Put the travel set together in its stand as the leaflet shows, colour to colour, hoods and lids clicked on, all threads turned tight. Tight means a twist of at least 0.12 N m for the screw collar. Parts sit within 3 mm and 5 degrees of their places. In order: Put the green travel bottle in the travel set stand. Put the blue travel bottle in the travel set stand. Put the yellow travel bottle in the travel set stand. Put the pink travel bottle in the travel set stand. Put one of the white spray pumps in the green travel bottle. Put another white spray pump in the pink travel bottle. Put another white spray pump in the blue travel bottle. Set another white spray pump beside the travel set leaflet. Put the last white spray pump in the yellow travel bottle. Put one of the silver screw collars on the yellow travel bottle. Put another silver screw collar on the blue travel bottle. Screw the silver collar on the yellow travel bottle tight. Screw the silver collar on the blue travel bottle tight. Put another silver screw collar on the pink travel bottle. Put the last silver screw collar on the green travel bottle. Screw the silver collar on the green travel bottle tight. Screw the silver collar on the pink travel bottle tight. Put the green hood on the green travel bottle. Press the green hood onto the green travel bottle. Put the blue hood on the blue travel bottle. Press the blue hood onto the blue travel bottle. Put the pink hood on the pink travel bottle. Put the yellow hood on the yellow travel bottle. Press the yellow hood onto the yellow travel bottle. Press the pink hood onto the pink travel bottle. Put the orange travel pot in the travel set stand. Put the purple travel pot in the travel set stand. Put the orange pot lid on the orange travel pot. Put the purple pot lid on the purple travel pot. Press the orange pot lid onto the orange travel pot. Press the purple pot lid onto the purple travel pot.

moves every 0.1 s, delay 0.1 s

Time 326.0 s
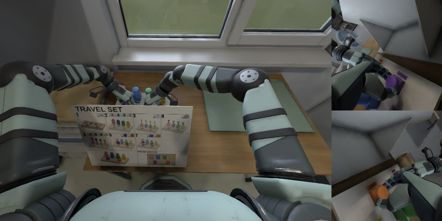C558 R482644343501600500401501485029t512518604i519559605m505558605r492537547e555563310 L449642349500600499407500536028t513482604i520441605m506441605r491463547e421553303 E500557

R501499499500503500500t501504500i500498500m500498500 L501499499500504500500t500496499i500502499m500502499
Rt500499500i500501500m500501500 Lt500501500i500499500m500499500
R501500499
Rt499500500i500501500m500501500 Li500499500m500499500
R501499499t499500500i500501500m500501500 Lt500501500i500499500m500499500
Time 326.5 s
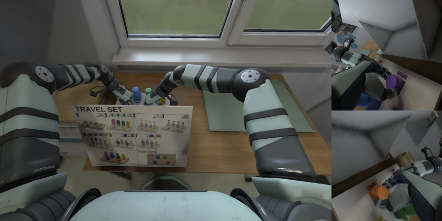C558 R482644343501600500401501487032t512515604i519560605m505560605r492537547e556564310 L449642349500600499408501539032t513484604i520439605m506440605r491463547e421554303 E500557

R501496498500499501500t500498500i499503500m500503500 L500496498501498501500t500503500i500497500m500497500
R501493498500497502500t500495500i500505500m500506500r500499502 L500494499501497501500t500505500i500495500m500494500r500501502
R501491498t500497500r500498505 L500492499t500503500m500495500r500502505
R501491499t501504500i501498500m500497500r500497509 L500492499500499500500t500497500i500502500m500502500r500503508
R500493499t501507500i501495500 L500493499t500494500i500505500m500505500r500502507
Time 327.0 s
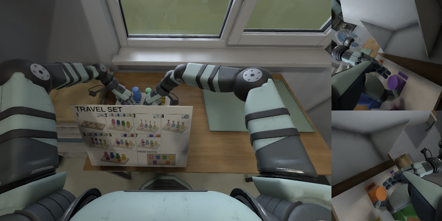C558 R482641343500600500401500485039t512513605i519565605m505564605r492534551e557562309 L448639350499600500407500536040t513487604i520435605m506435605r492466551e421551303 E500557

R500495499 L501495499
Rt500505500i500495500m500495500 Lt499495500i500505500m500505500
Rt500505500i500495500m500495500 Lt499496500i500505500m500505500
Ri500495500m500495500 L501499498t500496500i500505500m500505500
Rt500505500i500495500m500495500 Lt500496500i500505500m500505500
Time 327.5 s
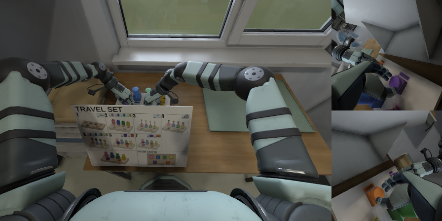C558 R482640343500600500401500485023t513521605i520557605m505556605r492533556e557561309 L448638350499600500407500536025t512480605i520443605m506442605r492467556e421550302 E500557

Rt500505500i500495500m500495500 Lt500496500i500505500m500505500
R501500499t500505500i500495500m500495500 L500500499t500496500i500505500m500505500
Rt500505500i500495500m500495500 Lt500496500i500505500m500505500
R501501499t500505500i500495500m500495500 L501501499t500495500i500505500m500505500
Rt500505500i500495500m500495500 Lt500495500i500505500m500505500
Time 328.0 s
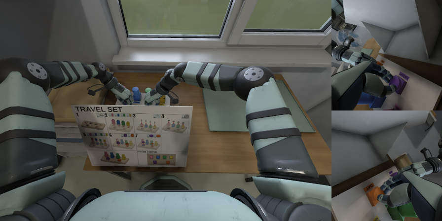C558 R482640343500600500401500485009t513528605i520550605m505549605r492533556e557561309 L448639350499600500407500536012t513474605i520450605m506450605r492467556e421550302 E500557

R501501498t500505500i500494500m500495500 L501501498t500495500i500505500m500505500
R501502498t500505500i500494500m500495500 L501501498t500495500i499506500m500505500
R501503499t500505500 L501502498t500495500m500505500
R501505499t500506498i499496498m500497498r500500499 L501504499t500495500
R501508499t501514495i498493497m500493496r500500498 L500507500t500498499i500503499m500501499
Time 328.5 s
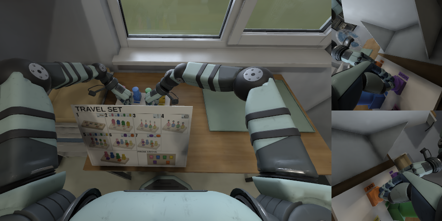C558 R482640344500600500401500485000t513534605i520543606m505542606r492533556e556562310 L448640350499600500407500536000t513467605i520457606m506457605r492467556e421551303 E500557

R501511499t502518492i497491496m499491495r500500497 L500509499t501490497i499505498m499504498r500500499
R501513499t502521491i497490496m499490495 L500512499t501483493i498508496m499508496r500500497
R502515499r500500498 L500513499t502478490i497510495m499510495
R502515499r500500498 L501514499i497509496
R502516499m501494496r500500498 L501514499m499507496r500500498
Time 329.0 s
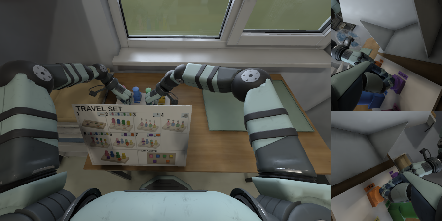C557 R482641345499600501401499485000t512539603i519540605m503538603r492533552e556563312 L448641352499600501407499536000t513463604i520460604m504463603r492466553e421553305 E500557

Rt503516492r500500498 L501515499r500500498
R502517499t503514493i498493497m501495497r500500498 Lr500500498
Rt501512495m500496498r500501498 Lr500500498
Rt501512494i498494497 Lr500500498
Rm499495497 Lr500499498
Rt501513494i498493497r500501499 Lr500499498
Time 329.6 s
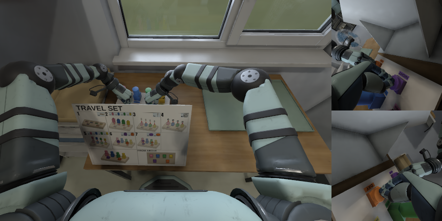C557 R481641346498600501401498485000t514539603i520540605m505538604r492534549e555564312 L448640352499600501407499536000t514463603i519460605m505463603r492466549e421554306 E500557

R503511499t501516492i497492496m499494496 L499509498t501482492m499504497
R503501499t501516493r500501499 L499498498t501483493r500499499
R503487498t501513494i498495497m499497497 L498483497t501486494i499505497m499502498
R503472497t500497500i501505501m501510501r500499502 L496468493t499501499i501493501m500489502r500500502
R506460493t499477502i502518501m501525503r500499505e511478496 L492458486t499521501i501478501m501475503r500501505
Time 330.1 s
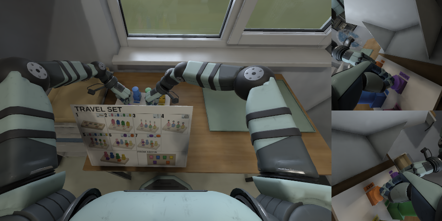C558 R482638343500600499401500485000t513539603i519544606m505539603r492535548e557561308 L448636349499600499407500536000t514462603i520458605m505462603r491465548e421550301 E500557

R510459489t499468502i502523500m501527502e514479495 L489459480t499530501i501474500m501470502
R512462489i500521499m500521501r500499505e515480494 L487463479i500482500m500478501r500501505
R513464491i499513498m499512499 L486466481i499489499m499488500r500500504
R512466493i499506499 L486469483t500506500m499495500
R510472493r500500501 L488473484r500500501
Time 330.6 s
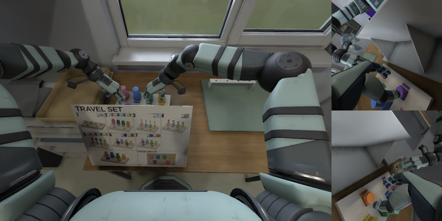C558 R488618340500600500401500485048t512509605i520569605m506569605r492533555e565549306 L441617341499600500407500536047t513490604i520432606m506431606r492466555e416533292 E500557

R507480494 L492480488
L497490493
R502498499
hold
hold
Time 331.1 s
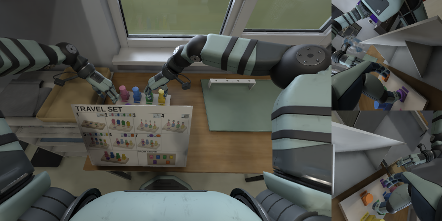C558 R490611338500600500401500485050t512508605i520570605m505571605r492534555e568544304 L438610337499600500407500536050t513492604i520430605m505430606r492466555e414527287 E500557

hold
hold
hold
hold
hold
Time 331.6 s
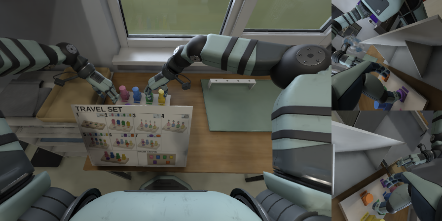C558 R490612338500600500401500485050t512508605i520570605m505571605r492534555e568544304 L438610337499600500407500536050t513492604i520430605m505430606r492466555e414527287 E500557

hold
hold
hold
hold
hold
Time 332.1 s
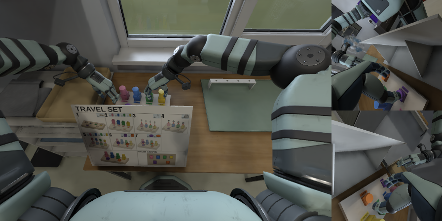C558 R490612338500600500401500485050t512508605i520570605m505571605r492534555e568544304 L438610337499600500407500536050t513492604i520430605m505430606r492466555e414527287 E500557

done
